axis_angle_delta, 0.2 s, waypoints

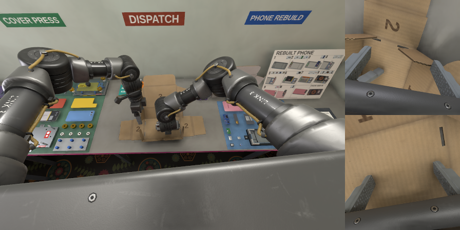R 440 -12 17, 32 -1 -95, -3 -100 0, 98. L 503 133 87, -19 0 -98, 98 -2 -19, 100. Base. Head -6 60. Camera 113 -7 732, 50 -5 -87, -10 -100 0

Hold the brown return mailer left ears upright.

right position: 0.0 0.0 -1.0; rotation: 0.30 0.95 0.13 0.5; gripper: 9.9
left position: -2.3 0.1 0.2; rotation: 0.63 -0.77 0.01 0.4; gripper: 10.0
base: 0.0 0.0 0.0
